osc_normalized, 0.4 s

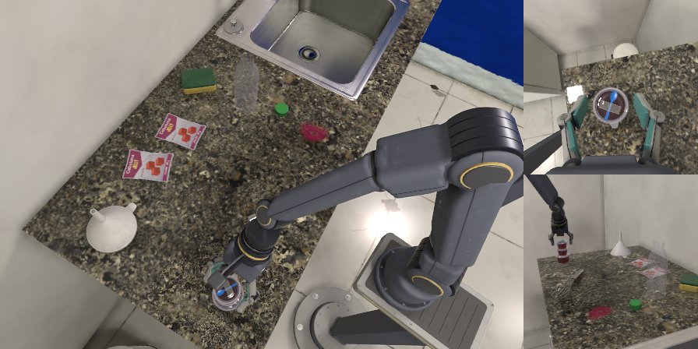R 391 252 104, 2 56 -83, 100 -4 0, 74. Camera 318 311 821, 22 -38 -90, -79 -61 7

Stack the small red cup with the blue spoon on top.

[-0.007, -0.116, 0.416, 0.000, 0.000, 0.000, -0.54]
